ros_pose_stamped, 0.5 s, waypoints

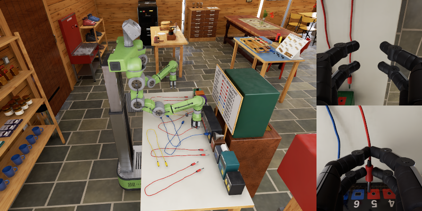R 517 -191 864, -3 0 -100, 1 100 0, 0, tips 18 -3 147, 18 6 147, -18 11 145, -18 -11 145. L 399 412 903, 0 0 -100, 0 100 0, 30, tips 18 23 147, 18 -23 147, -18 -23 147, -18 23 147. Base. Camera 186 -1363 1918, 2 82 -57, 100 -5 -3
right_pose: {position: {x: 0.5165, y: -0.1911, z: 0.8637}, orientation: {x: -0.006, y: -1.000, z: 0.002, w: 0.016}}
right_gripper: {position: 0.0000}
right_thumb: {thumb_x: 0.0184, thumb_y: -0.0026, thumb_z: 0.1466}
right_index: {index_x: 0.0184, index_y: 0.0061, index_z: 0.1475}
right_middle: {middle_x: -0.0184, middle_y: 0.0106, middle_z: 0.1451}
right_ring: {ring_x: -0.0184, ring_y: -0.0114, ring_z: 0.1450}
left_pose: {position: {x: 0.3989, y: 0.4120, z: 0.9026}, orientation: {x: 0.001, y: -1.000, z: 0.000, w: 0.002}}
left_gripper: {position: 0.0300}
left_thumb: {thumb_x: 0.0184, thumb_y: 0.0232, thumb_z: 0.1468}
left_index: {index_x: 0.0184, index_y: -0.0229, index_z: 0.1468}
left_middle: {middle_x: -0.0184, middle_y: -0.0229, middle_z: 0.1468}
left_ring: {ring_x: -0.0184, ring_y: 0.0229, ring_z: 0.1468}
base: {forward: 0.0000, left: 0.0000, turn_left: 0.000}

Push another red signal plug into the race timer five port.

right_pose: {position: {x: 0.5287, y: -0.1848, z: 0.8467}, orientation: {x: -0.004, y: -1.000, z: -0.001, w: 0.015}}
right_gripper: {position: 0.0004}
right_thumb: {thumb_x: 0.0184, thumb_y: 0.0321, thumb_z: 0.1204}
right_index: {index_x: 0.0184, index_y: -0.0426, index_z: 0.1058}
right_middle: {middle_x: -0.0184, middle_y: -0.0331, middle_z: 0.1115}
right_ring: {ring_x: -0.0184, ring_y: 0.0325, ring_z: 0.1124}
left_pose: {position: {x: 0.3987, y: 0.4123, z: 0.9022}, orientation: {x: 0.001, y: -1.000, z: 0.000, w: 0.002}}
left_gripper: {position: 0.0293}
left_thumb: {thumb_x: 0.0184, thumb_y: 0.0228, thumb_z: 0.1474}
left_index: {index_x: 0.0184, index_y: -0.0226, index_z: 0.1469}
left_middle: {middle_x: -0.0184, middle_y: -0.0226, middle_z: 0.1469}
left_ring: {ring_x: -0.0184, ring_y: 0.0226, ring_z: 0.1469}
base: {forward: 0.0002, left: 0.0004, turn_left: 0.000}
